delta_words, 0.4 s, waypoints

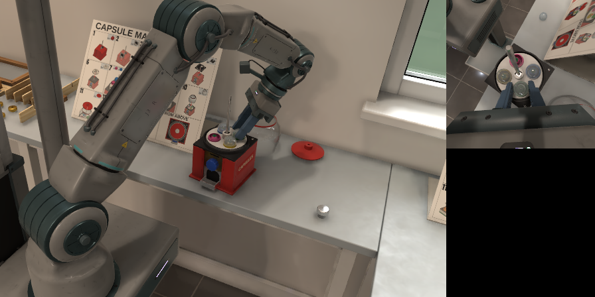R 83 582 951, -50 86 -8, -15 0 99, 30. Base. Camera 718, 4 56 83, 100 -7 0

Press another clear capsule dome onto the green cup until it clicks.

R left 2 cw 1 open 15 B500500500
